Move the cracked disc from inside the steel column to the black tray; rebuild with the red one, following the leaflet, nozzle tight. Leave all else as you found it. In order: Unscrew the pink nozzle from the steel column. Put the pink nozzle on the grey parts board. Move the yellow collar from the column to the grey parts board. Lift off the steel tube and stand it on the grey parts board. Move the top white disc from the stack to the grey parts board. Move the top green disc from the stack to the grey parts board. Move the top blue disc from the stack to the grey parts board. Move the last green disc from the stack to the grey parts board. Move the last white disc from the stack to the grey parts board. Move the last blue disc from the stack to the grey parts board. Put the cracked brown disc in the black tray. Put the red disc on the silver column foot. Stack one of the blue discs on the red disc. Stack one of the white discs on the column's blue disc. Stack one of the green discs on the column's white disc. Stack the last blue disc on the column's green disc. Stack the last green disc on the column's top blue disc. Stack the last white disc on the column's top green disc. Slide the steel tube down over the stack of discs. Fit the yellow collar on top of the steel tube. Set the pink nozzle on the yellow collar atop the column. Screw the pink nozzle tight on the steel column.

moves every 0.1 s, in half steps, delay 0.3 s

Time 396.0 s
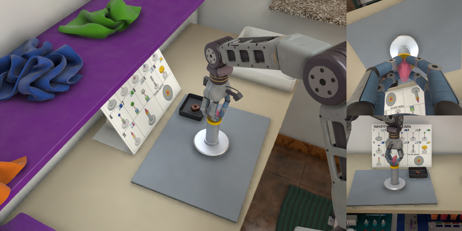C545 R533694453500600500427500432006t519489645i518511646m482511645r482489645e581596380

R501498502500622500500
R501498502500622500500
R500498500500622500500
R500498500502622499500
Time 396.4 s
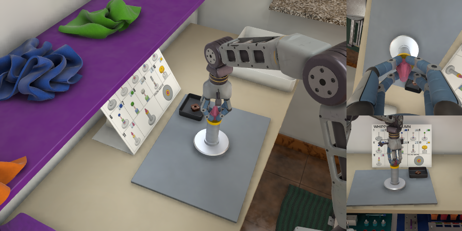C545 R533694453500600500401500515005t519489645i518510646m482510645r482489645e581596380

R500498500500622497500
R500498500499622498500
R500498500500622500500
R500498500502624499500
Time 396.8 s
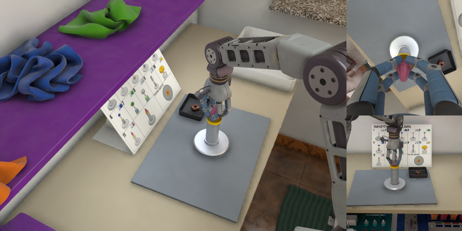C545 R533694453500600500449500586005t519489645i518510645m482510645r482489645e581596380

R500498500502624499500
R498498501502622499500
R498498501500622500500
R498498501500622500500
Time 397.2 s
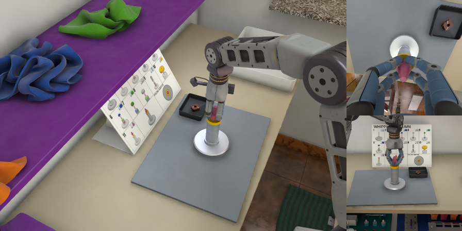C545 R533694453500600500536500593005t519489645i518510645m482510645r482489645e581596380

R498498501502622499500
R498498501502622499500
R498498501500622500500
R498498501500624500500
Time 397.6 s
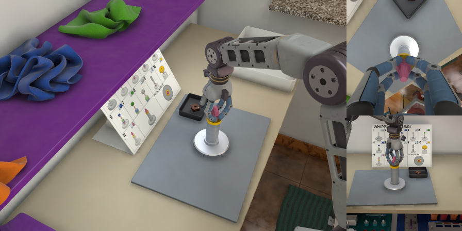C545 R533694453500600500595500531005t519490645i518510645m482510645r482489645e581596380

R498498501499616498500
R498498501499572498500
R498498501500528500500
hold
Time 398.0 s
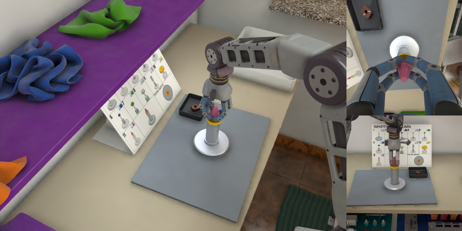C545 R533694453500600500584500445004t519490645i518510646m482510645r482489645e581596380

hold
R500498503500496500500
R500498503500492500500t499504498i500492496m500492496r500508496
R498498501500492500500t499495501i500502500m500503500r500497500
